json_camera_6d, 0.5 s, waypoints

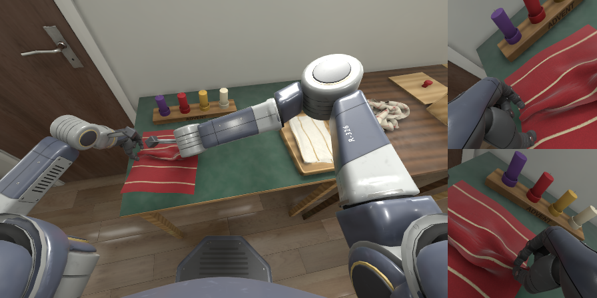R -123 4 626, -9 56 82, -10 -82 56, 0, tips 17 39 123, 20 53 124, 7 45 63, -10 43 56, -22 42 51. L -316 11 622, 9 66 75, 3 75 -66, 25, tips 15 -19 124, 15 -75 126, 7 -44 74, -10 -40 66, -21 -39 60. Base. Head 0 55. Camera 556, 0 -57 -82
{"right": {"position": [-0.123, 0.004, 0.626], "rotation": [-0.991, 0.029, -0.130, -0.097, -0.825, 0.557], "gripper": 0.000, "thumb": [0.017, 0.039, 0.123], "index": [0.020, 0.053, 0.124], "middle": [0.007, 0.045, 0.063], "ring": [-0.010, 0.043, 0.056], "little": [-0.022, 0.042, 0.051]}, "left": {"position": [-0.316, 0.011, 0.622], "rotation": [0.995, -0.082, -0.049, 0.029, 0.748, -0.663], "gripper": 0.025, "thumb": [0.015, -0.019, 0.124], "index": [0.015, -0.075, 0.126], "middle": [0.007, -0.044, 0.074], "ring": [-0.010, -0.040, 0.066], "little": [-0.021, -0.039, 0.060]}, "base": [0.000, 0.000, 0.000], "head": [0.000, 0.959]}

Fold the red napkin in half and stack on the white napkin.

{"right": {"position": [-0.123, 0.004, 0.625], "rotation": [-0.991, 0.029, -0.130, -0.097, -0.825, 0.557], "gripper": 0.000, "thumb": [0.017, 0.054, 0.117], "index": [0.020, 0.038, 0.118], "middle": [0.007, 0.045, 0.064], "ring": [-0.010, 0.043, 0.056], "little": [-0.021, 0.041, 0.052]}, "left": {"position": [-0.316, 0.023, 0.640], "rotation": [0.995, -0.082, -0.048, 0.029, 0.748, -0.663], "gripper": 0.025, "thumb": [0.015, -0.019, 0.125], "index": [0.015, -0.074, 0.125], "middle": [0.007, -0.043, 0.074], "ring": [-0.010, -0.040, 0.065], "little": [-0.021, -0.039, 0.060]}, "base": [0.000, 0.000, 0.000], "head": [0.000, 0.959]}
